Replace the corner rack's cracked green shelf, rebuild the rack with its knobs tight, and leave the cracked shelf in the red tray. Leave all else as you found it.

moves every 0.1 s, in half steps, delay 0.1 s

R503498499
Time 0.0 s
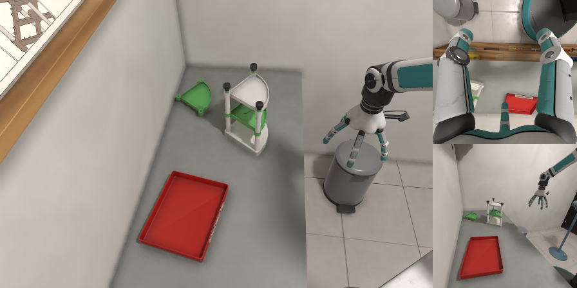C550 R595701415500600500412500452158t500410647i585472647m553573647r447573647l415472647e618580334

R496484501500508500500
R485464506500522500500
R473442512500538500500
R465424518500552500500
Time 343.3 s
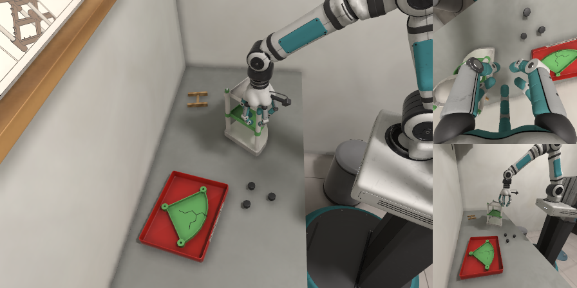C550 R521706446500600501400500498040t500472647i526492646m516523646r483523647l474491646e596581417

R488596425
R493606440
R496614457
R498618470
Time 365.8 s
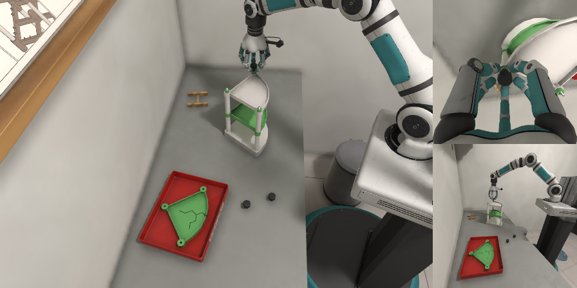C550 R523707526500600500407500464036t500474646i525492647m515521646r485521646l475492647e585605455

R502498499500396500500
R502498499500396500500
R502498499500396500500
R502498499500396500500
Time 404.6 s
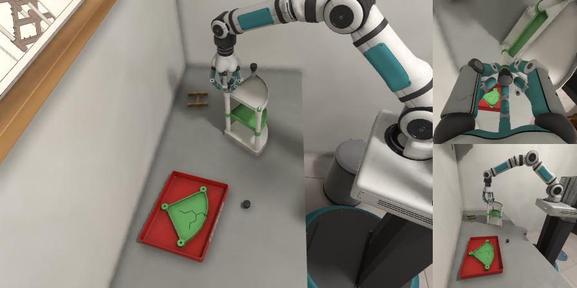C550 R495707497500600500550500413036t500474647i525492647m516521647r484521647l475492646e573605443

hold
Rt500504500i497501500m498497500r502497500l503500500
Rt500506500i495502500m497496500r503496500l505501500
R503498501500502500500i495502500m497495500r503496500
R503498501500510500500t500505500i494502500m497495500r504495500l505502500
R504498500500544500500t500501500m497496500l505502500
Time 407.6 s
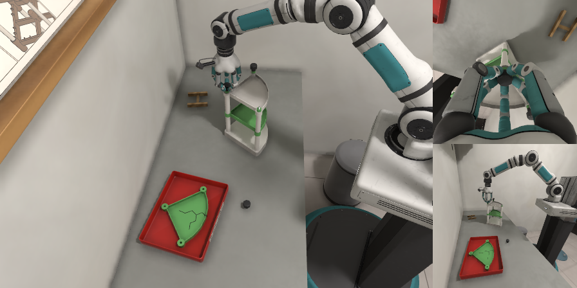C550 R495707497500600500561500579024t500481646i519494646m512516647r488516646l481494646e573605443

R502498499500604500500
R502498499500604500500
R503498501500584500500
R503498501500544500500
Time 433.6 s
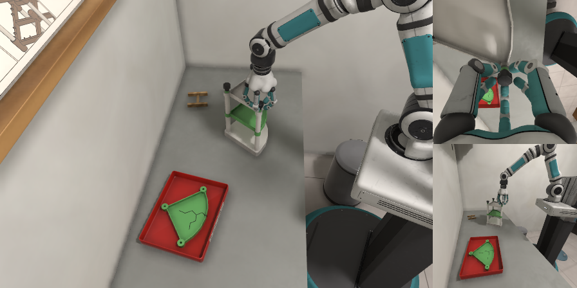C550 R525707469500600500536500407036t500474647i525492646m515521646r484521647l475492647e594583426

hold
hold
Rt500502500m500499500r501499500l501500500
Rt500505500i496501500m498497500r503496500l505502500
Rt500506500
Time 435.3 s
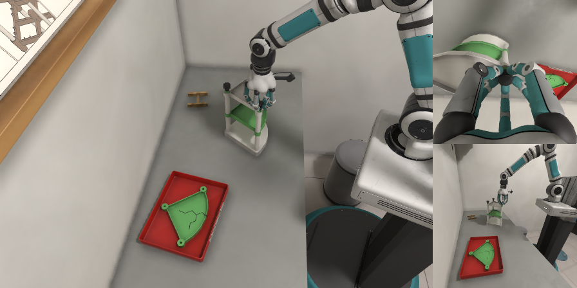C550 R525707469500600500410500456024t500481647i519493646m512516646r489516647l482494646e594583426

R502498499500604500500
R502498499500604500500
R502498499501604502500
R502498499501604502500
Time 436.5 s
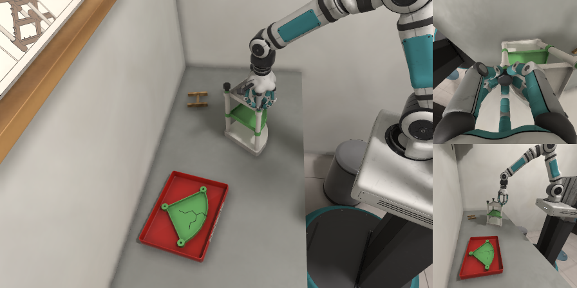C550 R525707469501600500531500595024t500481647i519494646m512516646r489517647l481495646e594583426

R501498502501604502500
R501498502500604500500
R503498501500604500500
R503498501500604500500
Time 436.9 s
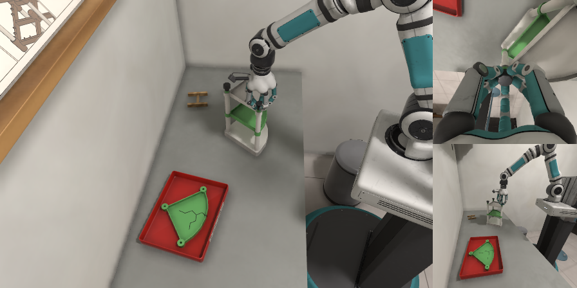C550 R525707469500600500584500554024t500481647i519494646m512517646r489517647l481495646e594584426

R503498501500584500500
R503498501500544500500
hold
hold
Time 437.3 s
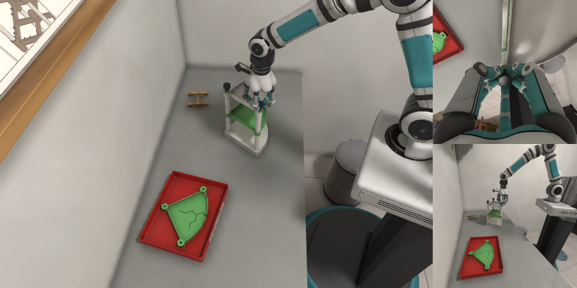C550 R525707469501600499599499490024t500481647i519494646m512517646r489517647l481495646e594584426

Rt500509495i491503495m493491494r507490494l511503494
Rt500503498i496501498m497496498r503496498l504501498
R503498501502498499500t500499500i501500500m500501500r500501500l499500500
R503500501500490500500
R503500501500456500500i501500500m501501500r500501500
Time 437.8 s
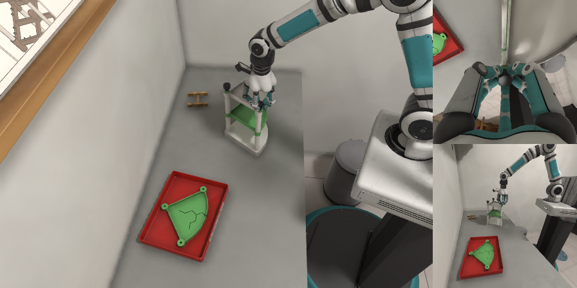C550 R525707469501600500599499490025t500480647i520493646m512517646r488517647l481494647e594584426

R503500501500418500500t500499500r500501500l499500500
R503498501500400500500t500497500i502499500m502502500r499502500l498500500
R503498501500398500500t500493499i505498500m503504499r497504499l495498499
R503498501500396500500t500495500m503503500r497503500
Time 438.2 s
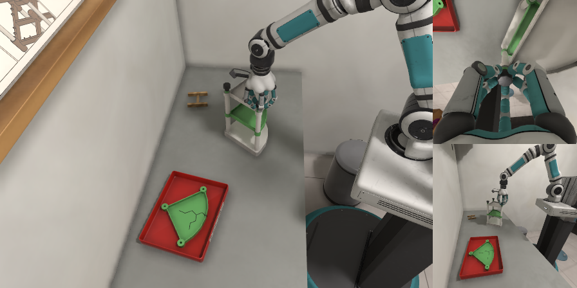C550 R525707469501600500595499531029t500479647i521493646m513519647r487519647l479494647e594584426

R503498501498396501500t500498500m501502500r498501500
R503498501498396501500i501500501r499500500
R503498501500396500500l500500501
R503498501500396500500
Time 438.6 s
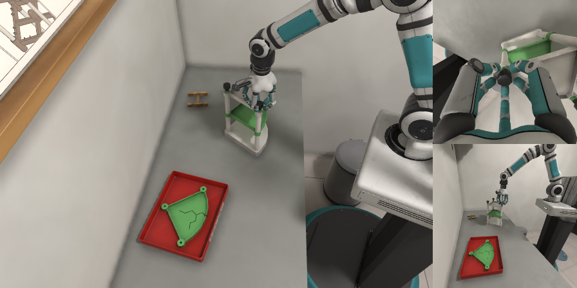C550 R525707469500600500537500593037t500474647i526492646m516522646r485521647l475492646e594583426

R503498501500396500500i499500500
R503500501500396500500
R503500501500396500500
R503498501500398500500
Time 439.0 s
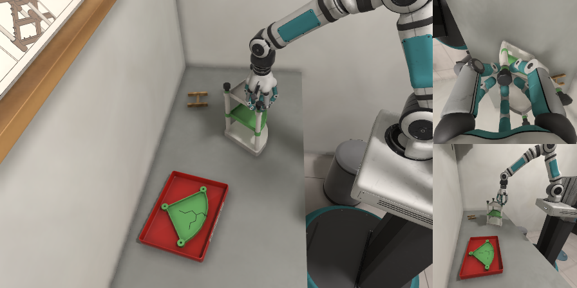C550 R525707469500600501470499595037t500474647i525492647m515522646r485521647l475492647e594583426

R502498499500398500500
R502498499500396500500
R503498501500396500500
R503498501500396500500
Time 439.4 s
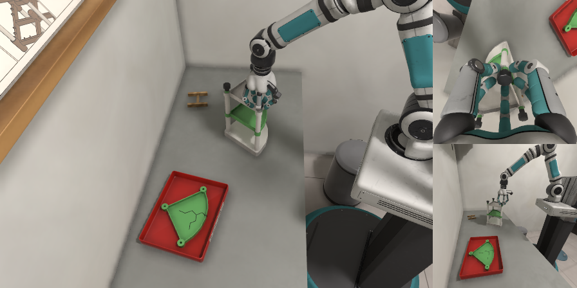C550 R525707469500600501408499538037t500474647i525492647m515522646r485521647l475492647e594583425

R503498501500396500500
R503500501499396498500
R503500501499396498500
R502498499500396500500
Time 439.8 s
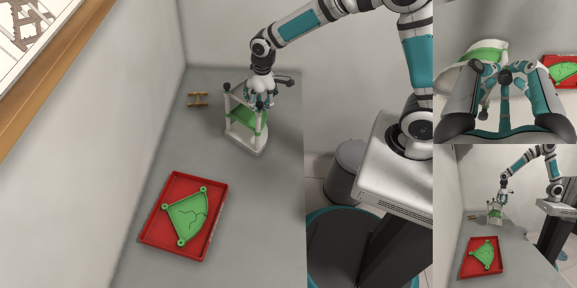C550 R525707469500600500407500462037t500474647i525492647m515522646r485521647l475492647e594583426

R502496499501398502500
R503498501500398500500
R503498501500396500500
R503498501500396500500
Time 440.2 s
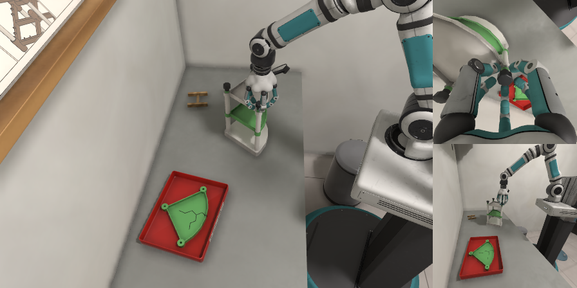C550 R525707469500600500460500408037t500474647i525492647m515522646r485521647l475492647e594583426

R502498499500396500500
R502498499500396500500
R503498501500416500500
R503498501500456500500
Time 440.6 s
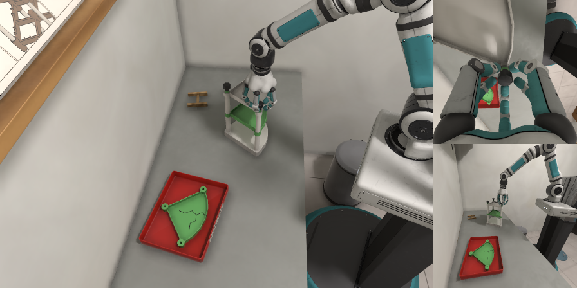C550 R525707469500600500537500407037t500474647i525492647m515522646r485521647l475492647e594584426

hold
hold
Rt500502500i498501500m500499501r501499500l502501500
Rt500506500i495502500m498496501r503496500l505502500
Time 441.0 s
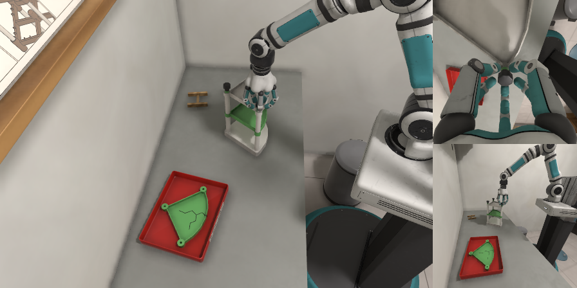C550 R525707469501600500554500416037t500474647i525492647m515522646r485521647l475492647e594584426

R503498501500502500500m497496500l506502500
R503498501500510500500t500506500i495502500m496495500r503496500l506502500
R503498501500544500500t500502499m497497499l503501499
R504500500498582501500t500504498i494502497m496495497r503495497l506501497
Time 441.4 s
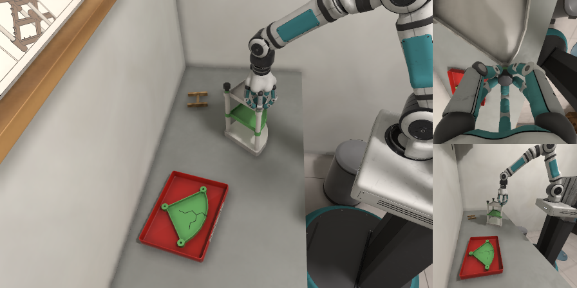C550 R525707469501600500548500412027t500480647i521493647m513518647r487518647l480494648e594584426

R504500500500600500500t500507496i490503494m493491494r506491494l511503494
R503498501500604500500t500510494i487504492m492489492r508489492l514504492
R502498499500604500500t500510495i488504493m493490493
R502496499501604502500r507490494
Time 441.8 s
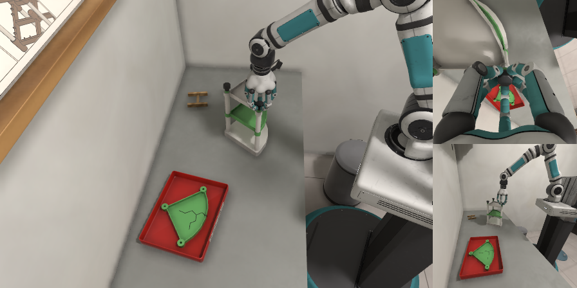C550 R525707469500600499476499403024t500480646i519494646m512517646r488516646l481494646e594584426

R502496499500604500500t500509496
R502496499500604500500
R503496501500604500500
R502496499501604502500
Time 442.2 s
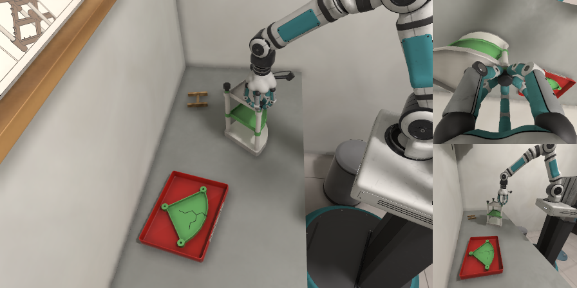C550 R525707469500600500415500448024t500480646i519493646m512516646r488516646l481494646e594583426

R502496499501604502500
R502496499500604500500
R502496499498604501500
R501496502498604501500
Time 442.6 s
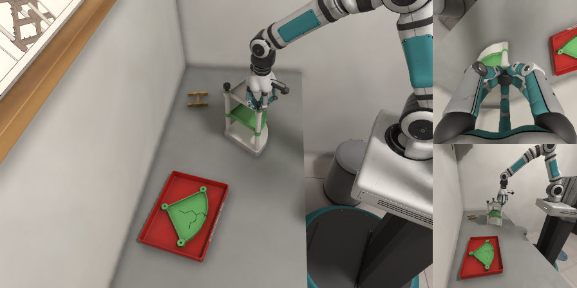C550 R525707469500600500403500523024t500480646i519494646m512517646r488516646l481494646e594583426

R501496502500604500500
R500496500500604500500
R502496499501604502500
R503496501501604502500
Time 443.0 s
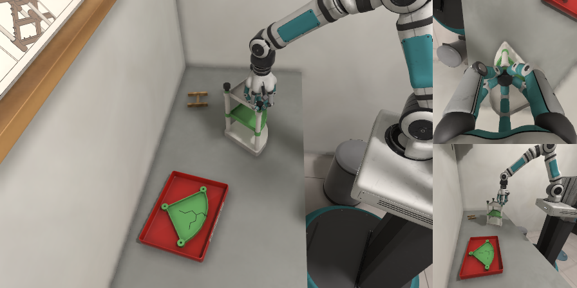C550 R525707469500600500439500579024t500480646i519494646m512517646r488516646l481494646e594583426

R501496502500604500500
R501496502500604500500t500509495m493491495r506490494l513503493
R501496502501604502500
R503496501501604502500
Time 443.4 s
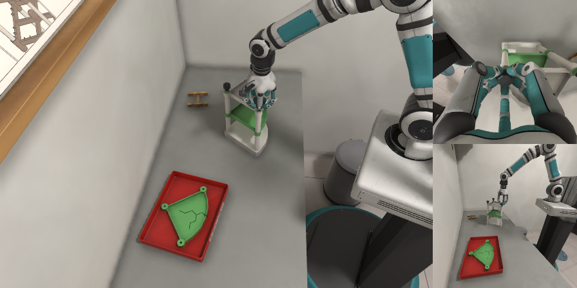C550 R525708469500600500522500598024t500480646i519494646m512517646r488516646l481494646e594584426

R503496501500604500500
R503496501500602500500
R503496501500602500500
R503496501500604500500
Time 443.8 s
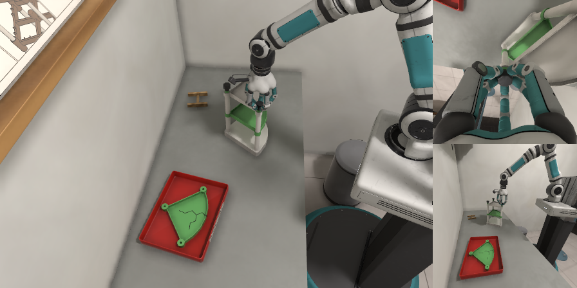C550 R525708469500600500578500563024t500480646i519494646m512517646r488516646l481494646e594583426

R503496501500604500500
R503496501500584500500
R503496501500544500500
hold
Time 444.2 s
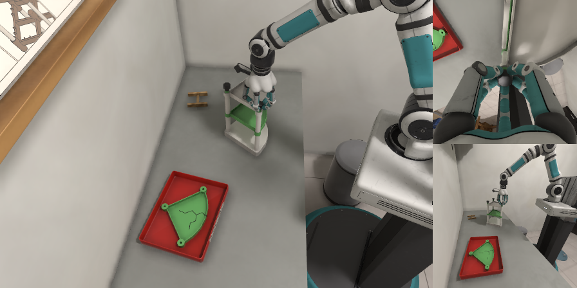C550 R525708469500600500600499492024t500480646i519494646m512517646r488516646l481494646e594584426

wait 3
R503494501
hold
hold
Rt500505498i494502497m496494497r504494497l507502497
Rt500501500i499500500m500499500r500499500l501500500
Rt500499500i501500500m500501500r500501500l499500500
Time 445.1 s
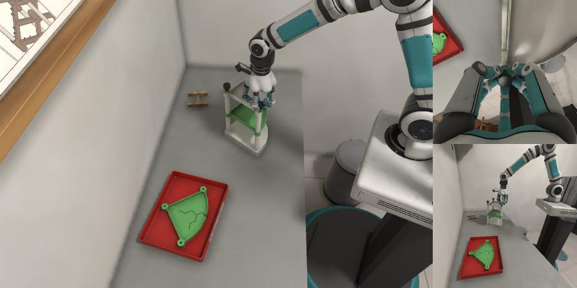C550 R525708469501600500600499490025t500480646i519494646m512517646r488516646l481494646e594584426

R503496501500492500500m500501500r500501500
R503496501500456500500t500499499i501500499m500501499r500500499l500500499
R503498501500418500500m501501499r499501499l499500499
R503498501500400500500t500497500i503499500m502503500r498503500l497499500
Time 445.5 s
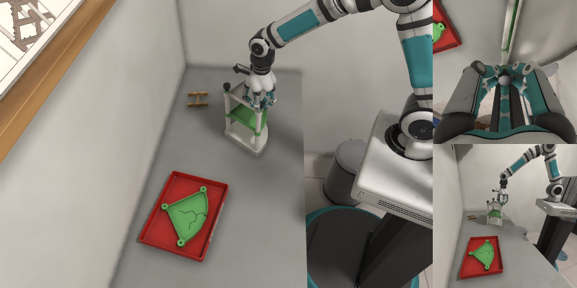C550 R525707469501600500600499504028t500479646i521494646m512518646r487518647l479493647e594583426

R503500501500398500500t500497500m502502500r498503500l496499500
R504498500500396500500r499501500l497499500
R504498500500396500500t500498500i502499500r500501500
R503498501500396500500r500501500
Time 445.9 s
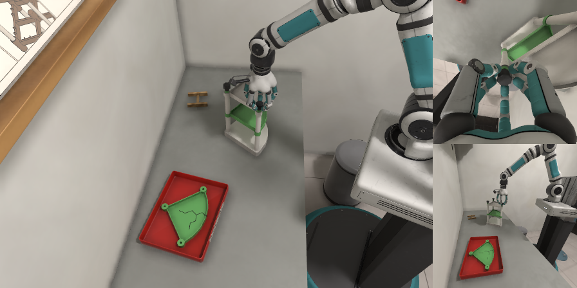C550 R525707469501600501562499578034t500475646i523493646m514520646r485520646l476492646e594583426

R503500501500396500500
R503500501500398500500
R503498501500398500500m501501500
R502498499498396501500
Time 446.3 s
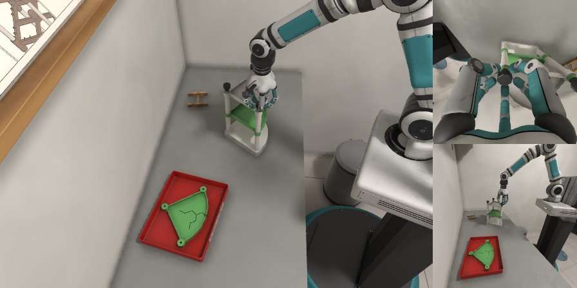C550 R525707469500600501490499599035t500474646i524492646m515520646r485521646l475492646e594583425

R502498499498396501500
R503498501500396500500
R503498501500398500500
R503498501500398500500
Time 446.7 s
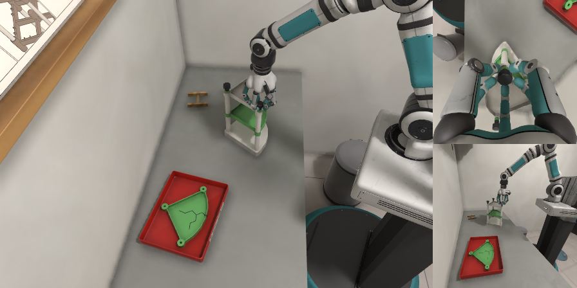C550 R525707469499600500429499571036t500474646i524492646m515521646r485521646l475492646e594583425

R503498501500396500500
R503498501500396500500
R502500499500396500500
R502500499500396500500
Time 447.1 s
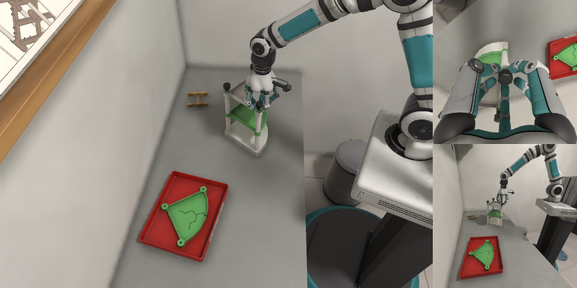C550 R525707469500600500400500501036t500474646i524492646m515521646r485521646l475492646e594583426

R503498501500396500500
R503498501500398500500
R503498501500398500500
R502498499500396500500
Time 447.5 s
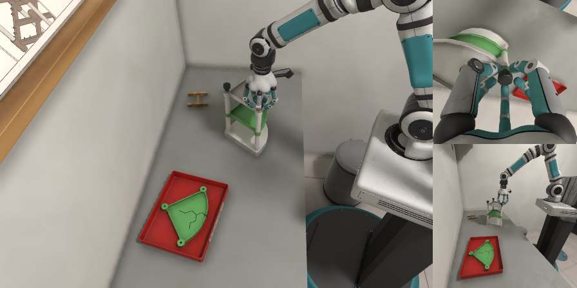C550 R525707469500600499435499424036t500474646i524492646m515521646r485521646l475492646e594583426

R503498501500396500500
R503498501500398500500
R503498501500428500500
R502498499501468502500
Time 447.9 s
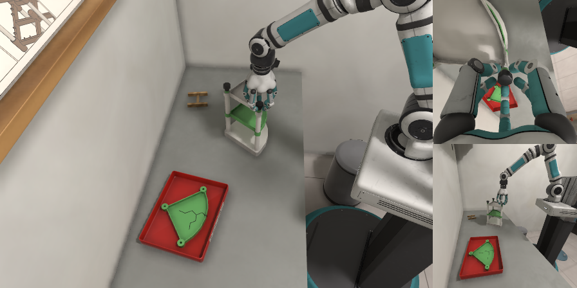C550 R525707469501600499504499400036t500474646i524492646m515521646r485521646l475492646e594584426

hold
hold
R503498501
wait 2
R503500501
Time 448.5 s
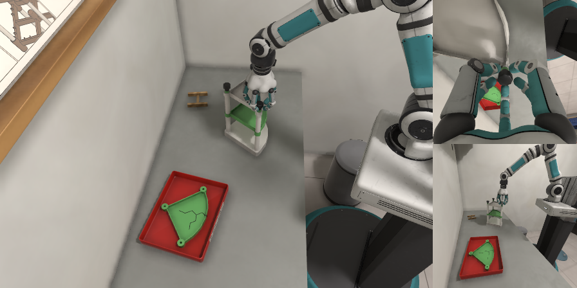C550 R525707469500600500511500401036t500474646i524492646m515521646r485521646l475492646e594583426

hold
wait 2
Rt500502500i499500500m499499500r501499500l502501500
R503498501500502500500t500505500i496501500m497496500r503496500l505502500
Rt500508500i493502500m495493500r505493500l506502500
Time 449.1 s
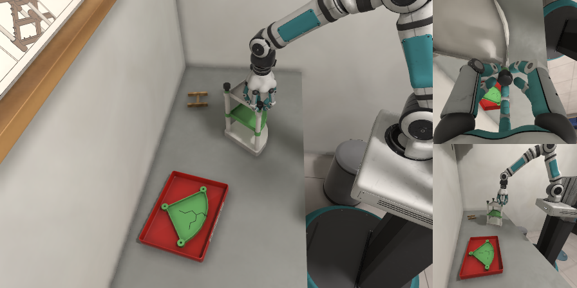C550 R525707469500600500511500401035t500475646i524492646m515521646r485521646l476492646e594583426

R502498499500508500500t500504500i492503500m495493500r502496500
R502498499500544500500t500502500i496501500m498496500r499500500l505501500
R503500501500582500500t500503498i497501498m498497498r503496498l504501498
R503500501498598501500t500510495i489504493m492491493r508489493l513504493
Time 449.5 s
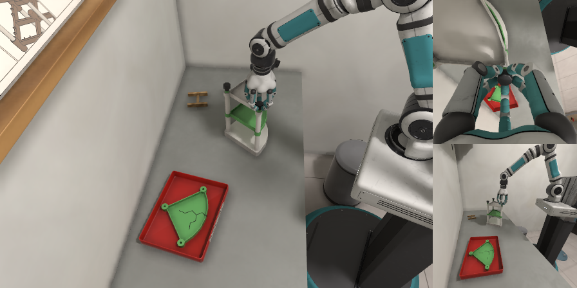C550 R525707469500600500488500401027t500479647i519493647m513517647r487518647l480494648e594583426

R503500501498602501500t500515492i482507488m487484488r513482488l520506487
R503498501500604500500t500516491i480508487m485483486r513481487l522506486
R502498499500604500500l521505487
R502498499500602500500t500515492i481508488
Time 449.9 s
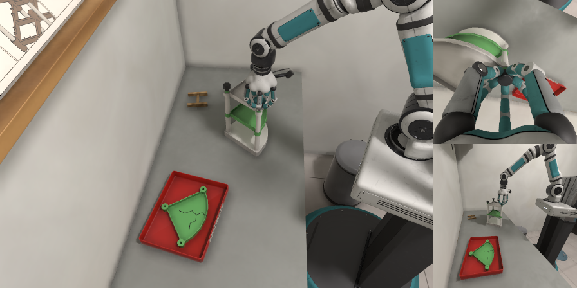C550 R525707469500600499429499430023t500481646i518493645m512516646r489516646l481495646e594583426

R503498501500602500500r512482488
R503498501500602500500
R501498502500604500500
R501498502500604500500
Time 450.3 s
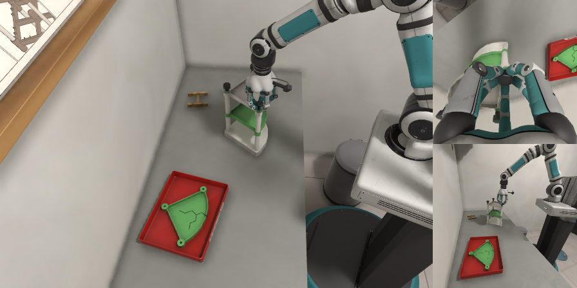C550 R525707469500600500400500509023t500481646i518493645m512516646r489516646l482495646e594583426

R501498502500602500500
R501498502501602502500
R501496502501604502500
R503496501500604500500
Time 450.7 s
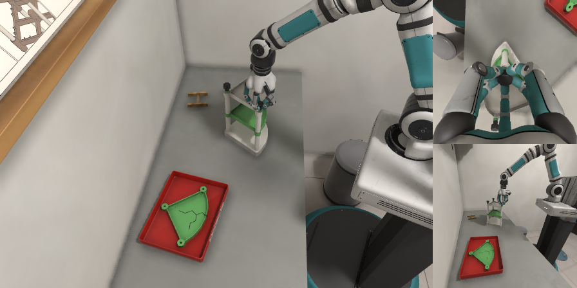C550 R525707469500600500435500576023t500481646i518493645m512515646r489516646l482494646e594583426

R501498502500604500500
R501496502501602502500
R503496501501602502500
R503496501500592500500i481509488l521504487
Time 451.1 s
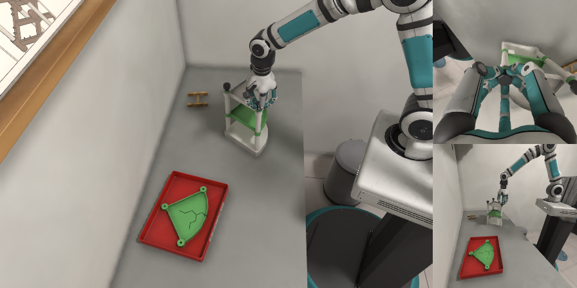C550 R525707469500600500506500600023t500481646i518493645m512515646r489516646l481495646e594583426

R503496501500576500500m485485487
R503496501501564502500
R503496501501560502500
R503496501500560500500
